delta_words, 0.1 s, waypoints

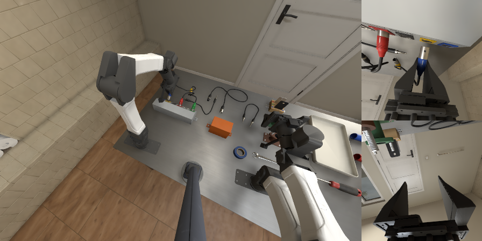R 446 485 311, 26 10 96, -97 4 25, 75. L -65 562 535, 17 94 31, -90 3 43, 18. Camera 630, 0 85 52, 100 0 0

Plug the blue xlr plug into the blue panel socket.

L left 5 up 1 away 3 tipaway 0 close 9
